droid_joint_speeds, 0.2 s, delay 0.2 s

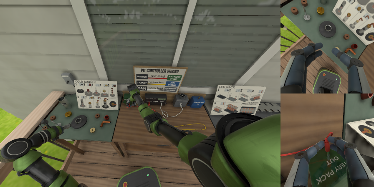R joints -8 39 56 -10 -101 -63, 698 -90 51, 15 45 -88, 30 82 48, 10, tips 0 -15 146, 12 9 148, -12 14 146. L joints 37 4 132 58 -105 92, 498 369 231, 57 8 -82, 30 -95 12, 23, tips 0 20 145, 12 -20 147, -12 -20 147. Torso joints 677. Base. Head -17 46. Camera 111 -23 824, 66 -21 -72, -30 -95 0

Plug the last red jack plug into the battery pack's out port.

[0.01, 0.06, -0.11, 0.00, 0.05, -0.01, 1.00, 0.000, 0.082, -0.055, 0.000, -0.065, -0.039, 0.000, -0.065, -0.034, 0.00, 0.00, 0.00, 0.00, 0.00, 0.00, 0.82, 0.000, 0.000, 0.000, 0.000, 0.000, 0.000, 0.000, 0.000, 0.000, 0.000, 0.000, 0.000, 0.00, 0.00, 0.00]
